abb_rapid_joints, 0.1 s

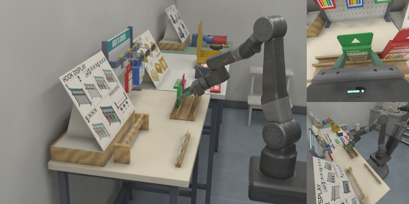R joints 40 23 95 70 36 88, 532 -261 862, 84 2 -55, 2 -100 0, 69. Torso joints 251. Base. Camera 243 1537 1508, 22 -91 -35, -97 -24 1
MoveAbsJ [39.8,22.5,94.6,70.3,35.9,88.5], vmax, fine, tool0;
g_MoveTo 69.5;
Set_torso [250.7];
Set_base [0.0,0.0,0.0];

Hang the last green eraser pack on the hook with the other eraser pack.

MoveAbsJ [39.8,22.7,94.5,70.3,36.0,88.4], vmax, fine, tool0;
g_MoveTo 62.5;
Set_base [0.1,0.0,0.0];
